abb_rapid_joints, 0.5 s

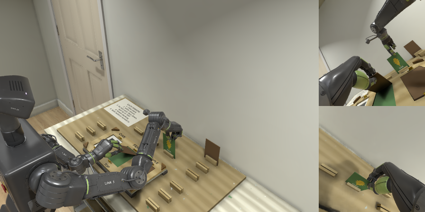R joints 61 8 -37 63 20 -78 29, 682 -105 986, 2 0 -100, 100 0 2, 1, tips 15 39 125, 24 56 125, 7 53 126, -10 41 66, -21 39 60. L joints 30 23 -80 120 -57 -86 78, 444 20 978, 82 1 -57, -57 2 -82, 0, tips 15 -39 124, 24 -52 125, 6 -52 125, -10 -42 56, -22 -42 51. Torso joints 468. Base. Camera -119 -916 1977, 55 61 -57, 74 -67 -2
T_ROB_R: MoveAbsJ [61.1,7.8,-36.9,62.8,20.0,-77.9,28.6], vmax, fine, tool0;
T_ROB_R: g_MoveTo 0.5;
T_ROB_R: Set_thumb [15.1,39.0,125.1];
T_ROB_R: Set_index [23.6,55.6,125.2];
T_ROB_R: Set_middle [6.8,53.3,126.1];
T_ROB_R: Set_ring [-10.1,40.7,66.1];
T_ROB_R: Set_little [-21.4,38.6,59.6];
T_ROB_L: MoveAbsJ [30.1,23.0,-80.4,120.0,-57.2,-85.8,78.5], vmax, fine, tool0;
T_ROB_L: g_MoveTo 0.0;
T_ROB_L: Set_thumb [14.8,-38.5,124.0];
T_ROB_L: Set_index [24.0,-52.3,125.2];
T_ROB_L: Set_middle [6.4,-52.1,124.7];
T_ROB_L: Set_ring [-10.1,-42.3,56.2];
T_ROB_L: Set_little [-22.0,-42.1,50.8];
Set_torso [468.1];
Set_base [0.0,0.0,0.0];

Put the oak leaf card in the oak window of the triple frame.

T_ROB_R: g_MoveTo 0.0;
T_ROB_R: Set_thumb [16.0,50.1,120.7];
T_ROB_R: Set_index [22.7,50.2,123.8];
T_ROB_R: Set_middle [5.8,47.2,123.0];
T_ROB_R: Set_ring [-10.1,40.7,63.2];
T_ROB_R: Set_little [-20.5,38.6,57.0];
T_ROB_L: MoveAbsJ [29.9,23.7,-80.2,119.7,-57.9,-85.0,80.3], vmax, fine, tool0;
T_ROB_L: Set_thumb [16.8,-49.5,120.0];
T_ROB_L: Set_index [22.3,-48.3,123.2];
T_ROB_L: Set_middle [5.9,-47.4,122.2];
T_ROB_L: Set_ring [-10.1,-43.3,55.2];
T_ROB_L: Set_little [-21.6,-42.1,50.7];
Set_base [0.0,-0.1,0.0];
